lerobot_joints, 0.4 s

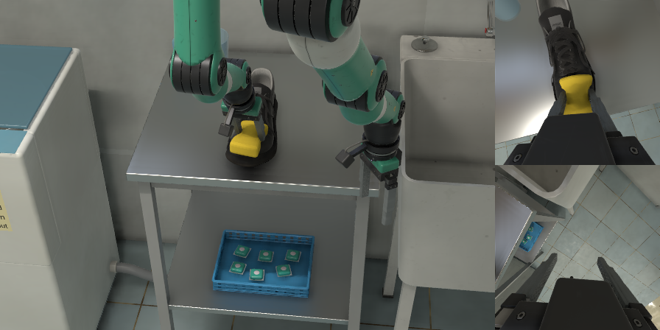R joints -41 32 23 0 -55 41, 272 39 868, 0 0 -100, 0 -100 0, 80. L joints 52 -19 82 2 -40 -4, 143 377 857, 26 30 -92, 76 -65 0, 42. Torso joints 517. Base. Camera -404 -1006 1989, 28 72 -64, 92 -39 -3
{"right_j1.pos": -41.3, "right_j2.pos": 31.9, "right_j3.pos": 23.2, "right_j4.pos": 0.0, "right_j5.pos": -55.1, "right_j6.pos": 41.3, "right_grip.pos": 100, "left_j1.pos": 52.5, "left_j2.pos": -18.6, "left_j3.pos": 81.9, "left_j4.pos": 2.0, "left_j5.pos": -39.7, "left_j6.pos": -4.1, "left_grip.pos": 52, "t1.pos": 516.6, "forward.pos": 0.0, "left.pos": 0.0, "turn_left.pos": 0.0}

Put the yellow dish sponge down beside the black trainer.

{"right_j1.pos": -41.3, "right_j2.pos": 31.5, "right_j3.pos": 24.1, "right_j4.pos": 0.0, "right_j5.pos": -55.6, "right_j6.pos": 41.3, "right_grip.pos": 100, "left_j1.pos": 51.7, "left_j2.pos": -21.4, "left_j3.pos": 83.7, "left_j4.pos": 1.7, "left_j5.pos": -38.3, "left_j6.pos": -3.1, "left_grip.pos": 49, "t1.pos": 516.5, "forward.pos": 0.0, "left.pos": 0.1, "turn_left.pos": 0.0}
